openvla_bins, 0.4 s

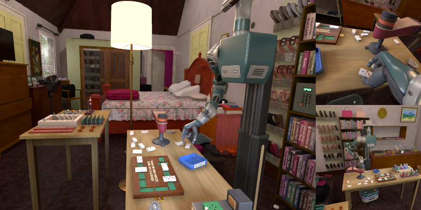R 179 214 1070, -14 97 -21, -96 -8 28, 21, tips 15 22 124, 15 72 126, 6 43 74, -10 40 65, -21 39 59. Base. Camera 1217, 3 -99 -17

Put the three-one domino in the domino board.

127 139 129 128 128 128 42 128 132 128 128 124 128 128 128 128 128 128 128 128 128 128 128 128 128
